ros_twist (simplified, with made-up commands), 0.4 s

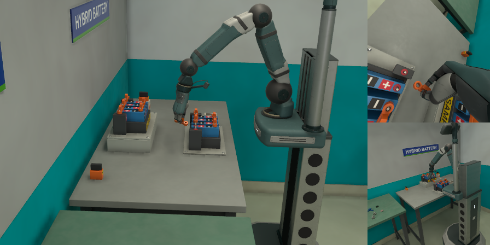R 481 63 141, -1 -53 -85, 38 78 -50, 2, tips 15 34 123, 16 58 124, 7 45 63. Base. Camera 431 1874 798, 2 -94 -35, -100 -3 3

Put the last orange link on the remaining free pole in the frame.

twist: {linear: {x: -0.067, y: -0.003, z: 0.030}, angular: {x: 0.38, y: -0.19, z: -1.24}}
gripper: {position: 0.000}
thumb: {thumb_x: 0.000, thumb_y: 0.000, thumb_z: 0.000}
index: {index_x: 0.000, index_y: 0.000, index_z: 0.000}
middle: {middle_x: 0.000, middle_y: 0.000, middle_z: 0.000}
cmd_vel: {linear: {x: 0.000, y: 0.000}, angular: {z: 0.000}}
